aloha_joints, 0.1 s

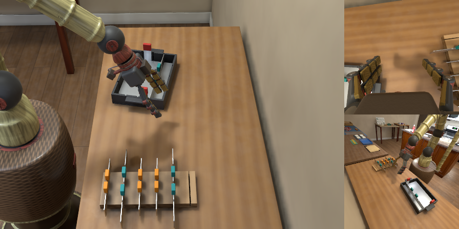R joints 0 -20 35 116 -12 20 20, 530 -18 137, 49 -7 -87, -16 -99 -1, 107. Torso joints 136. Camera 499 -1036 1121, 5 70 -72, 100 -8 -1
[-0.001, -0.343, 0.616, 2.020, -0.211, 0.345, 0.346, 0.81, 0.136]

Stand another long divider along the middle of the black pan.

[0.146, -0.311, 0.582, 2.033, 0.001, 0.320, -0.002, 0.81, 0.136]
